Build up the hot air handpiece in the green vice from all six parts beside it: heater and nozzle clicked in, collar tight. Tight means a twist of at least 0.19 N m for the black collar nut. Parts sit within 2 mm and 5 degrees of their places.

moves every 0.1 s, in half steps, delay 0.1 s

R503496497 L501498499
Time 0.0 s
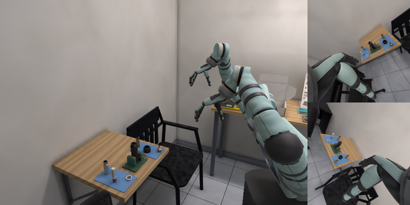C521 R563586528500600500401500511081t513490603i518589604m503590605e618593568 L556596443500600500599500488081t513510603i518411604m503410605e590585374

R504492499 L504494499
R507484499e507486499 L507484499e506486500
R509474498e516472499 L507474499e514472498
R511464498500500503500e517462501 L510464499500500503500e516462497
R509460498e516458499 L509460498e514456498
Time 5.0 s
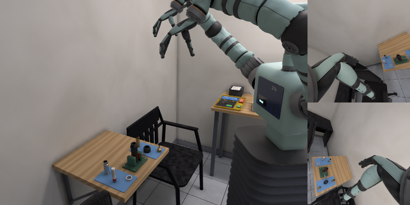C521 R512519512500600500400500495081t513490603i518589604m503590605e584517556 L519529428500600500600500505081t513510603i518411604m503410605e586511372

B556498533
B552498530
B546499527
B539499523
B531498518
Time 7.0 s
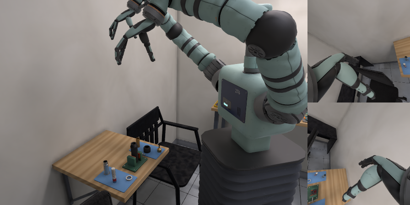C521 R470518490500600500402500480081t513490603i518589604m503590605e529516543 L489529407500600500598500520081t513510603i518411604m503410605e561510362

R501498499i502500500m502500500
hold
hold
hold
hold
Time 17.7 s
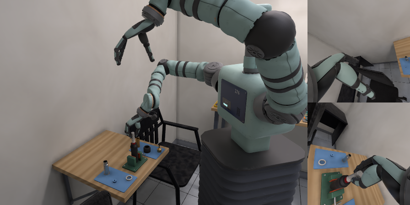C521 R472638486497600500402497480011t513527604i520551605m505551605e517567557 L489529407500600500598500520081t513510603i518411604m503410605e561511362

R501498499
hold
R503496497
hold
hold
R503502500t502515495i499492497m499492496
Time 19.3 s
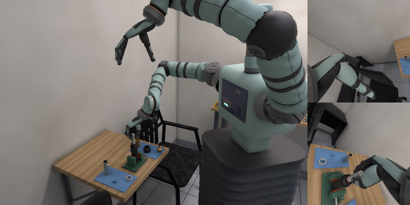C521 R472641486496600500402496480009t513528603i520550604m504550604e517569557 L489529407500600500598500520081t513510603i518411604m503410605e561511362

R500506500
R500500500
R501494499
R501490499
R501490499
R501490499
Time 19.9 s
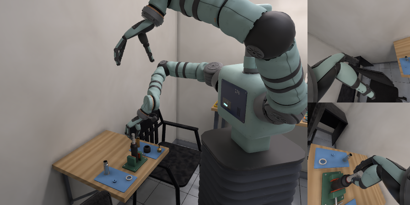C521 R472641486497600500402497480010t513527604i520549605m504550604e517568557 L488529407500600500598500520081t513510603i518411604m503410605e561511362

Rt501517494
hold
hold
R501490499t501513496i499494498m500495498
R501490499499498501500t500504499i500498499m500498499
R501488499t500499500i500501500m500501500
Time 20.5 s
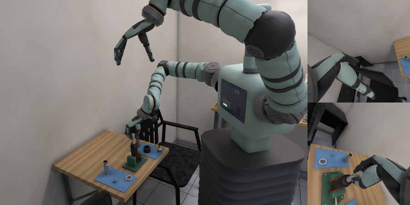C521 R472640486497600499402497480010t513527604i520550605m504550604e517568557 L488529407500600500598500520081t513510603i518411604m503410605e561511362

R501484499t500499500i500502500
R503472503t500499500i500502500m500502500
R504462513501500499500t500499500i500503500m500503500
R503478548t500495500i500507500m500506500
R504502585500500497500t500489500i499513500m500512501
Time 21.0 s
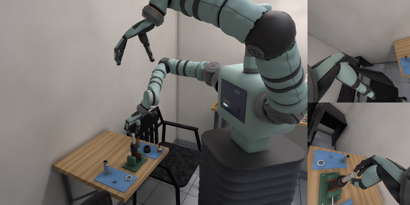C521 R472634489496600499402496479016t513524604i521554605m504553604e519565559 L488529407500600500598500520081t513510603i518411604m503410605e561511362

R504512604500502497500t500486500i499515500m501515501
R504518606500502497500e557482549
R503534599500500497500i500505500e546488537
R503548588
R503568567501500499500
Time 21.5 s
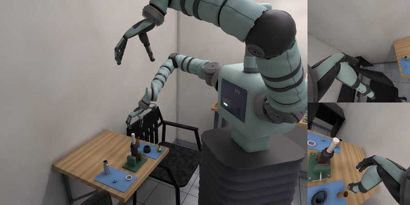C521 R473641517499600499402499479046t513510604i520569605m505569605e533560573 L489529408500600500598500520081t513510603i518411604m503410605e561510362

R502580544
R503570524501500499500
R502550509
R503528500
R504508499
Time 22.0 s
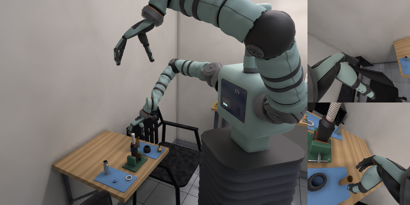C521 R473659526500600500402500479047t513509604i520569605m505569605e535569574 L488529407500600500598500520081t513510603i518411604m503410605e561510362

R503500500
hold
R501498499
R501498499
R501498499
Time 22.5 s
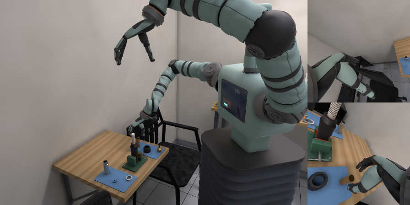C521 R473661526500600500402500479047t513509604i520569605m505569605e534570574 L489529407500600500598500520081t513510603i518411604m503410605e561510362

hold
hold
R503516497t500504500i500497500m500497500
R503534497t500506500i500491500m500492500
R501538499i500490500m500490500
R501534499t500504500i500495500m500495500
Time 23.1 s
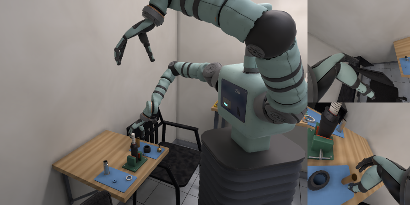C521 R473665526500600500402500479041t513512604i520566605m505566605e534574573 L489529407500600500598500520081t513510603i518411604m503410605e561510362

R501518499t500504500i500496500m500496500
hold
Rt500504500
Rt500500501i499500500
Rt500504500i500498500m500497499
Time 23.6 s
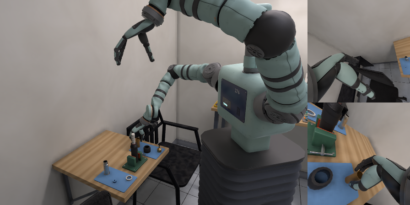C521 R473670526500600500402500479028t513518604i520558605m505558605e533578572 L488529407500600500598500520081t513510603i518411604m503410605e561510362

Ri500496500m500495500
Rt500506500
Ri500496500m500496500
Rt500504500i500496500
Rt500501500i501500500m500499500
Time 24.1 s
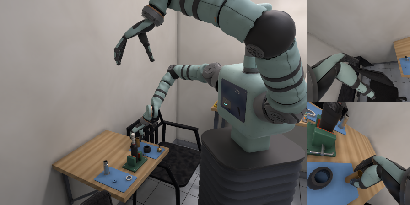C521 R473670526500600500402500479018t513523605i520554605m505553605e533578572 L488529407500600500598500520081t513510603i518411604m503410605e561510362

Rt500505498i500499499m500498499
Rt501510497i499497499m500496498
R501494499t501510497i499496499m500495498
R503480497i499495499m500494498
R503462492t500509498e494470500
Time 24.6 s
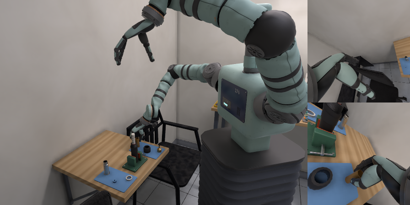C521 R473670526500600500402500479016t513525604i520553605m505553605e533577572 L488529407500600500598500520081t513510603i518411604m503410605e561510362

R502442472e492466497
R501426456e495468497
R502418445e489464491
R502416442e485460489
R501414441
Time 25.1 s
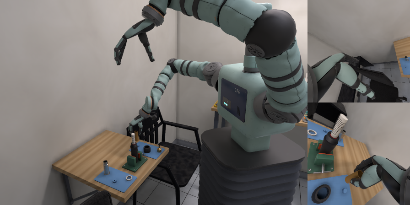C521 R472651515500600500402500479015t513524604i520552605m505552605e532568572 L489529407500600500598500520081t513510603i518411604m503410605e561510362

R501416441
R499412442
R501414441
R502414439
R502416439
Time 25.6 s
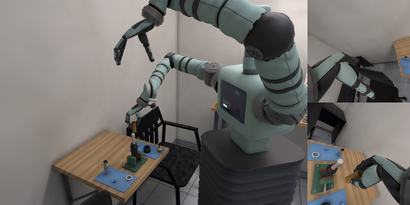C521 R472629499500600500402500479015t513524604i520552605m505552605e527559568 L488529407500600500598500520081t513510603i518411604m503410605e561511362

R501432438
R499454439
R502492460
R502522485
R503522497
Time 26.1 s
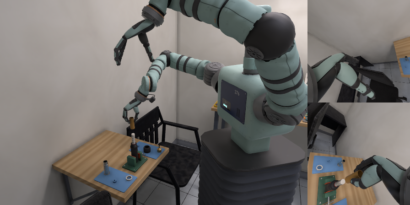C521 R472618486500600500402500479015t513524604i520552605m505552605e520555559 L488529407500600500598500520081t513510603i518411604m503410605e561511362

R503508500
R503502500
R503502500
hold
hold
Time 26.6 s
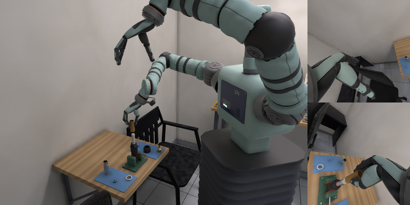C521 R472621486500600500402500479015t513524604i520552605m505552605e519557559 L489529407500600500598500520081t513510603i518411604m503410605e561511362

R501498499
hold
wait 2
R504506502498502504500e496500498
R507516502498502507500
R506514500
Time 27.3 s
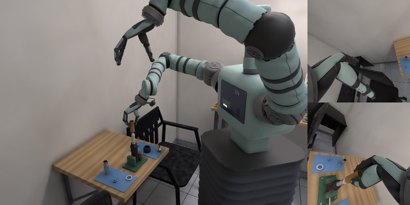C521 R472622486499600500402499480015t513524604i520552605m505552605e519557559 L488529407500600500598500520081t513510603i518411604m503410605e561511362

R503510500t499510497i500497499m500495498
R501506499
R503504500
R503502500
R503502500
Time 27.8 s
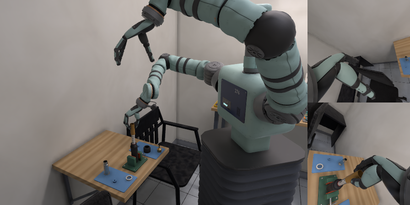C521 R472626486497600499402497480015t512525604i520553605m505553605e519559559 L488529407500600500598500520081t513510603i518411604m503410605e561511362

R504512499
R501524499
R501536499
R501542499
R503538500
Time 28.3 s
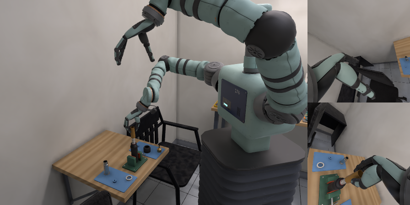C521 R472632486497600499402497480015t512525604i520553605m505553605e518562558 L489529407500600500598500520081t513510603i518411604m503410605e561510362

R503528500
R501516499
R501506499t501509498
R503500500
hold
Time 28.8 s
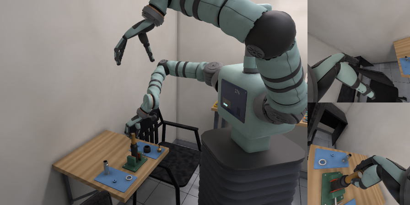C521 R472639486497600499402497480015t512525604i520552605m505553605e517567557 L489529407500600500598500520081t513510603i518411604m503410605e561510362

hold
R501496499500498500500t501507498i499498499m500496498
Rt500502500i500499500m500499500
Rt500499500i500501500m500501500
R503490500t500499500i500501500m500501500
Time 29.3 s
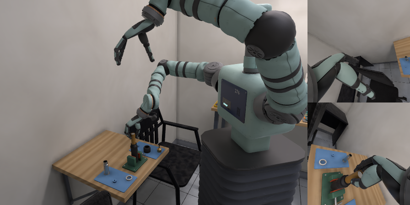C521 R472639486497600499402497479017t512524605i520553605m505553605e517567557 L488529407500600500598500520081t513510603i518411604m503410605e561510362

R503474497t500498500i500502500m500502500
R501464489t500498500i500503500m500503500
R497494457t500495500i500506500m500506500
R491532427501500499500t500489500i500511500m500511500e455530428
R488552414t500485500i500515500m500515500
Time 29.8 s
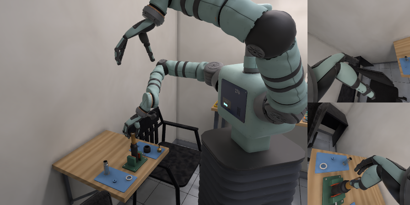C521 R471637480498600499402497479026t512519605i520558605m505559605e515566554 L489529408500600500598500520081t513510603i518411604m503410605e561510362

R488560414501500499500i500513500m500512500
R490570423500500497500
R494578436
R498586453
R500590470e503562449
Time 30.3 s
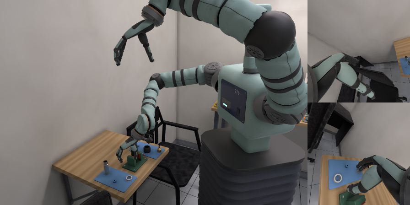C521 R468657459500600500402500480054t512506605i521573605m506572605e506581533 L488529407500600500598500520081t513510603i518411604m503410605e561510362

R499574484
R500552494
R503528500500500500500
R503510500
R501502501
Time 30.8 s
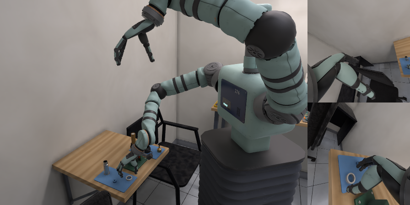C521 R467673456500600500402501480055t512506605i521573605m506572605e507593524 L488529407500600500598500520081t513510603i518411604m503410605e561510362

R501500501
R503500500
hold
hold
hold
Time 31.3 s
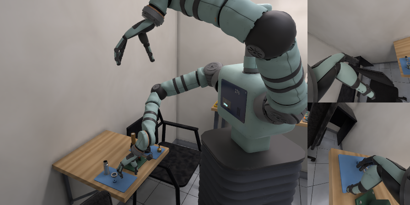C521 R467674456500600500402500480055t512506605i521573605m506572605e508593524 L489529407500600500598500520081t513510603i518411604m503410605e561510362

R488494505
R475492509
R473492508
R477492507
R487496506
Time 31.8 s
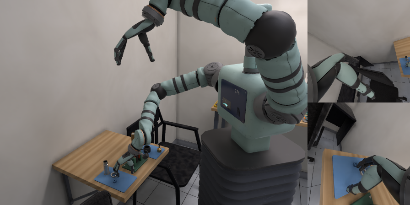C521 R463673457500600500402500480055t512506605i521573605m506572605e507593524 L489529407500600500598500520081t513510603i518411604m503410605e561510362

R497502503
hold
R503500500
R503500500
hold
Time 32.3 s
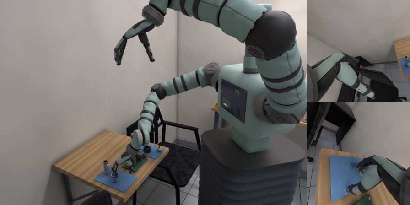C521 R461674458500600500402500480055t512506605i521573605m506572605e507593524 L489529407500600500598500520081t513510603i518411604m503410605e562510362

hold
R496496501504498502500t501503500i499496500m500497500
R489496502508494503500t501505500i499494500m500495500
R484494501514492504500i500495500
R481494503517490504500i500498500m500498500
